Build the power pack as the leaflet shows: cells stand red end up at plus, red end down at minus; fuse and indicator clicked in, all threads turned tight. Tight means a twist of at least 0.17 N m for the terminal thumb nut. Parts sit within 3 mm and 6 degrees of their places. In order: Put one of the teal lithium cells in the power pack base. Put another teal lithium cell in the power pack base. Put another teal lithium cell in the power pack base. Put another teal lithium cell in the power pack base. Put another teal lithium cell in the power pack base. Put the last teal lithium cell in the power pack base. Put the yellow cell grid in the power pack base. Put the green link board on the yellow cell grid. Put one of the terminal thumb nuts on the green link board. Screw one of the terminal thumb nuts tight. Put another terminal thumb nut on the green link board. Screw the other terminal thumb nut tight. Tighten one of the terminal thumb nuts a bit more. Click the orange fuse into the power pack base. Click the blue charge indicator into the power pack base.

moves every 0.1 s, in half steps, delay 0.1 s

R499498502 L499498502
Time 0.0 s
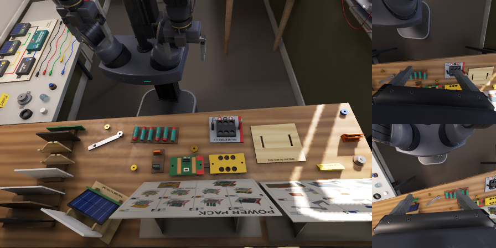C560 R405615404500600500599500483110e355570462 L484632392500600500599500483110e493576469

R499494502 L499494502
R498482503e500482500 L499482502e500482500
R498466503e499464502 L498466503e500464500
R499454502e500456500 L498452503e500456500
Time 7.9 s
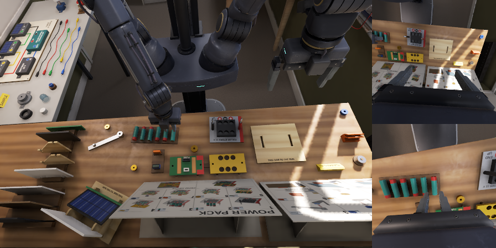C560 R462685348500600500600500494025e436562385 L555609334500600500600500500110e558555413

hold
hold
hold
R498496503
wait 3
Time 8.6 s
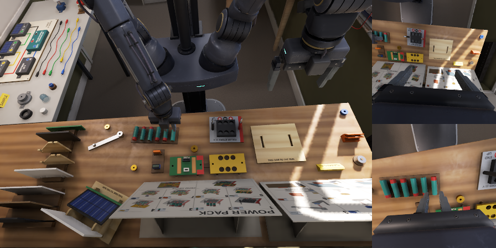C560 R462684348500600500600500494025e436562386 L555609334500600500600500500110e558555413

R499504502500502500500
R499510502
R500520500
R500528500
R500536500498502499500
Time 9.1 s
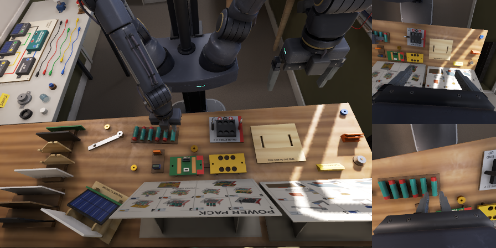C560 R462687348500600501600500493025e437563384 L555609334500600500600500500110e558555413

R500538500
R499534502
R499528502
R499522502
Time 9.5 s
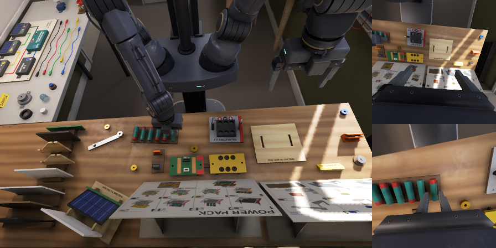C560 R462695347500600500600500492025e441567379 L555609334500600500600500500110e558555413

R499516502
R499510502
R499504502
R499502502
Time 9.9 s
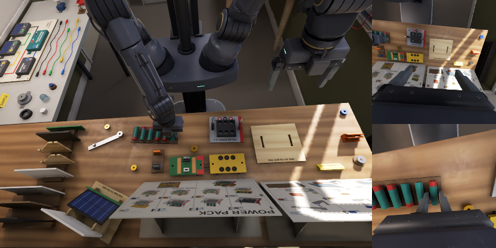C560 R462699347500600500600500492025e442570376 L555609334500600500600500500110e558555413

R499500502500500500475
hold
hold
hold
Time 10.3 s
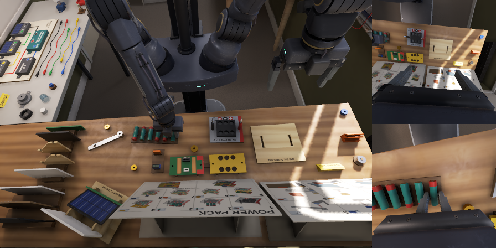C560 R462699347500600500600500492025e443570376 L555609334500600500600500500110e558555413

hold
hold
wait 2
R499494502 L487506508499500504460
R499486502 L471518514500500510460
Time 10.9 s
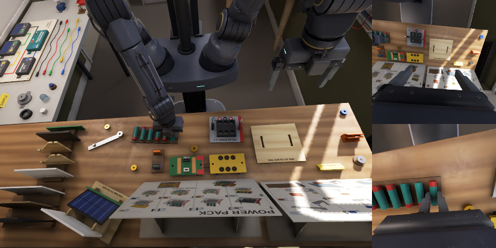C560 R462699347500600500600500492017e443570376 L555609334500600500600500500110e558555413

R499470504498502499500 L449532523500500517460
R501456506500506497500 L426546531500500524500
R507442510501518491500 L408558540499500529460
R514434515504532483500 L395566543500500534460
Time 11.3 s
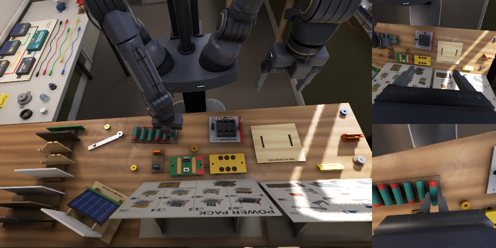C560 R463695348501600499600499491017e440566380 L547615337490600500600510500099e558555417

R520436520506546475500 L393568544500500537460
R527440524509558470500 L394568545500500537471
R530446526514564466500 L394566545499500536500
R530452524518566464500 L394566545498500538500
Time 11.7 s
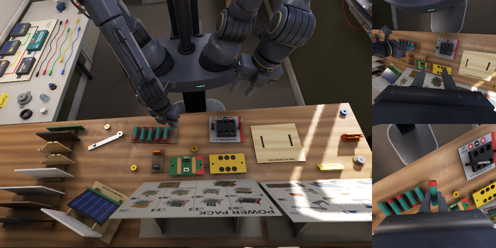C560 R467679352519598501589483457017e429559390 L521632348462592501592538500034e559554421

R528458523524566463500 L393566544499500539500
R527464521530564462500 L401562540500500534500
R525470520534562463500 L416556536499500529500
R522474521536558464500 L433546528499498522500
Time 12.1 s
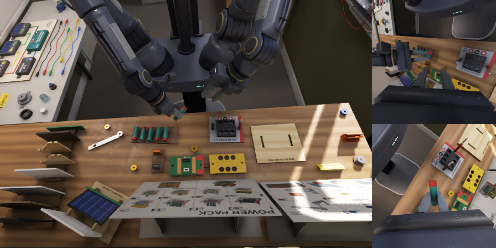C560 R474670357546589501550475417017e417557395 L499646357438579500579562500034e559555416

R519478518536552467500 L456530517500500514500
R516480516533544472500 L474516509
R512486511522528479500 L490506503
R507490507515518486500 L497502505499500502500
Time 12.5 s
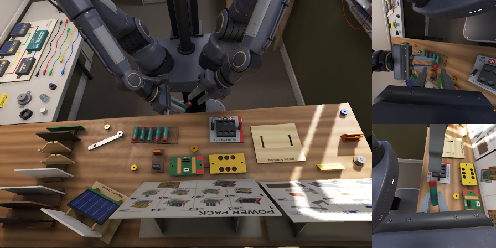C560 R478665360566575501509493401017e409559396 L488654361430571500571570500034e560557408

hold
hold
L500498500
R500498503500500500500
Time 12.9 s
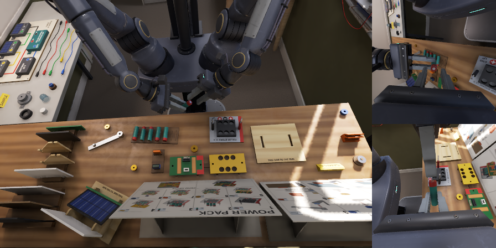C560 R479664361571571500500500400017e407559396 L488654361429571500571571500034e560557408

hold
hold
R499500502 L493504503
L485512504501500498500
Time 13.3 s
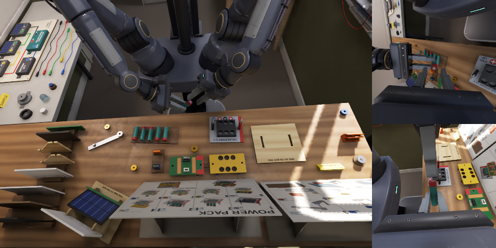C560 R479664361571571500500500400017e407559396 L488654361429571500571571500034e560557408

L476520503
L474524501
L479520502498500499500
L485514504498500499466
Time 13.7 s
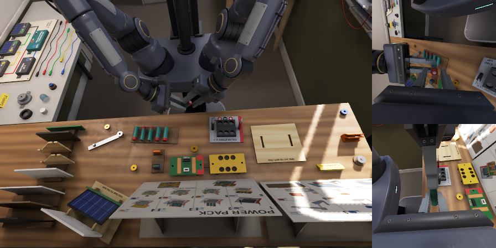C560 R479664361571571500500500400017e407559395 L483659361430571500571570500034e559559402

L492506504
hold
hold
hold
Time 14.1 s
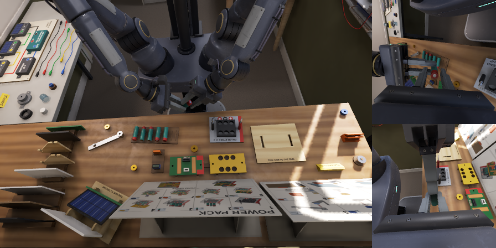C560 R479664361571571500500500400017e407559395 L481660361430572500572570500025e558560399

L499498502
R500500503500500500511
hold
hold
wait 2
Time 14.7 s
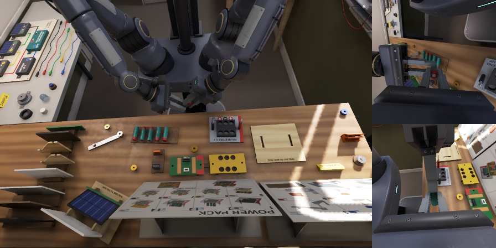C560 R479664361571570500500500400017e407559396 L481660361430572500572570500017e558560399

hold
R499498502
R494492501
R487486501499500502500
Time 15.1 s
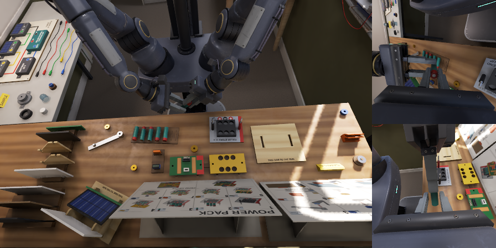C560 R479664361571571500500500400028e407559395 L481660361430572500572570500017e558560399

R477486501495494504500 L506494502
R470488498489486509497 L512490501498502499500
R464500492478474517500 L520486500492508494500
R462514488470462525500 L528484498485516490500
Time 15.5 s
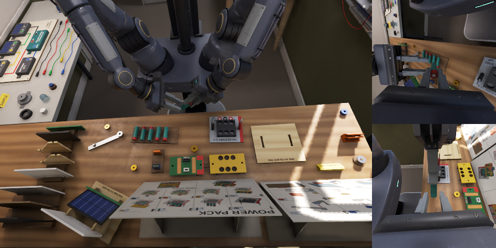C560 R473662360567574501508494401027e406557400 L483659361431572500572569498017e558560401

R462532485463448535500 L536490494477530481500
R464544482459436540500 L539496493467544474500
R466548478462432539500 L540498492463554469500
R465548480467428540500 L540500489463562466500
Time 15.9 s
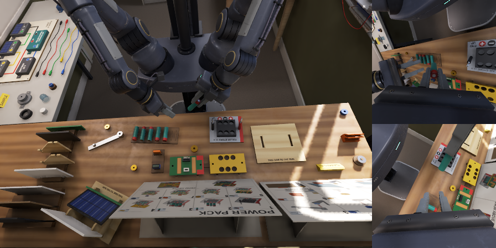C560 R465669356545589502552475418025e410557399 L491657359443582501577553465017e557557407

R462546480474424540500 L539502486464566464500
R463544479478424541500 L539502483468568465500
R467540481485432538500 L541506480474570464500
R472534485490440532500 L542510479478572465500
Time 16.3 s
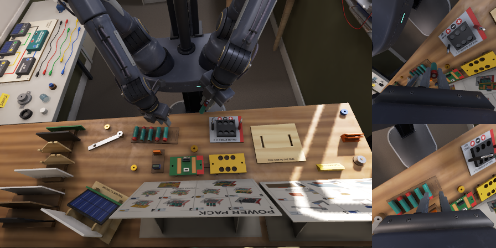C560 R457679351516599501592485465025e420559391 L500658355467595501557521420017e555556407

R480524490494458523500 L543516477484570467500
R486514495497476515500 L543518477489564467500
R493506500499488509500 L538520481493554473500
L528520488496538482500
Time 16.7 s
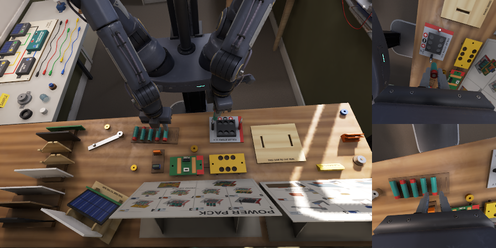C560 R453684349500600500600500492025e429561386 L509662350493600501512502401017e552557401

R500498503500500500500 L518516496498522489500
L507512500499510494500
hold
L500500503
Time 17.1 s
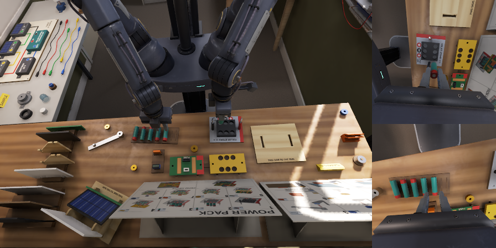C560 R454684349500600500600500493025e429561386 L513665349500600500497501400017e551558397

hold
hold
R499504502 L499506502
R500510500 L500514500
